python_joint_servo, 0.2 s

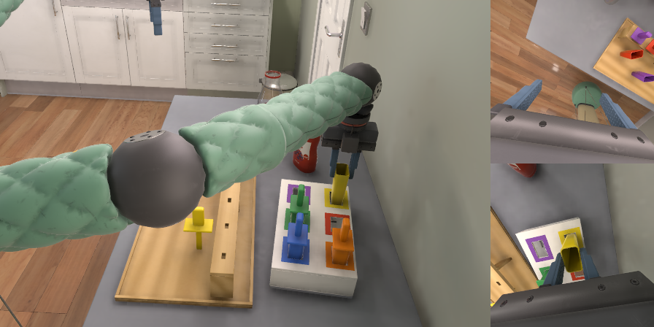R joints 107 16 -111 58 -68 85 -30, 1009 -81 136, 0 0 -100, 93 -38 0, 30. L joints 132 65 -107 108 112 -105 43, 658 419 332, 0 0 -100, 0 -100 0, 110. Torso joints 580. Camera 576 -798 690, 23 80 -56, 97 -25 4
right.servo_j([1.861, 0.285, -1.935, 1.010, -1.193, 1.483, -0.524])
right.gripper.move(0.030)
left.servo_j([2.297, 1.136, -1.865, 1.883, 1.963, -1.826, 0.752])
left.gripper.move(0.110)
torso.move(0.580)

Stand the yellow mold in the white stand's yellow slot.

right.servo_j([1.831, 0.291, -1.941, 1.026, -1.210, 1.449, -0.514])
right.gripper.move(0.028)
